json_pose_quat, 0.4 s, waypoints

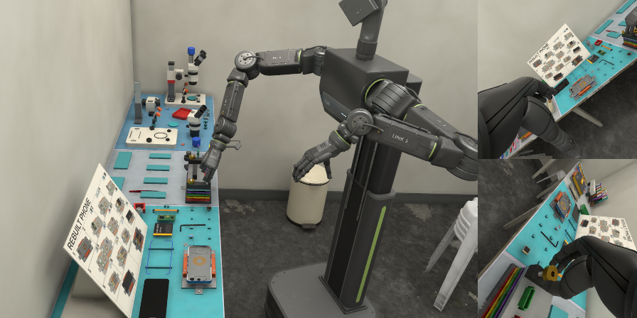R 546 -152 120, 29 -19 -94, 44 90 -5, 20, tips 13 21 104, 21 54 106, 5 52 105, -8 36 47, -18 35 43. L 387 323 387, 0 0 -100, -97 25 0, 81, tips 13 10 103, 18 -89 104, 3 -90 105, -11 -90 102, -24 -88 86. Base. Camera 991 1235 1016, -33 -81 -48, -94 34 7
{"right": {"position": [0.546, -0.152, 0.120], "rotation": [0.164, 0.220, 0.960, -0.064], "gripper": 0.020, "thumb": [0.013, 0.021, 0.104], "index": [0.021, 0.054, 0.106], "middle": [0.005, 0.052, 0.105], "ring": [-0.008, 0.036, 0.047], "little": [-0.018, 0.035, 0.043]}, "left": {"position": [0.387, 0.323, 0.387], "rotation": [0.000, 0.610, -0.792, 0.000], "gripper": 0.081, "thumb": [0.013, 0.010, 0.103], "index": [0.018, -0.089, 0.104], "middle": [0.003, -0.090, 0.105], "ring": [-0.011, -0.090, 0.102], "little": [-0.024, -0.088, 0.086]}, "base": [0.000, 0.000, 0.000]}

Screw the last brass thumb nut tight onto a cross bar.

{"right": {"position": [0.546, -0.152, 0.109], "rotation": [0.162, 0.240, 0.955, -0.069], "gripper": 0.005, "thumb": [0.015, 0.031, 0.102], "index": [0.019, 0.046, 0.104], "middle": [0.005, 0.050, 0.104], "ring": [-0.008, 0.036, 0.046]}}
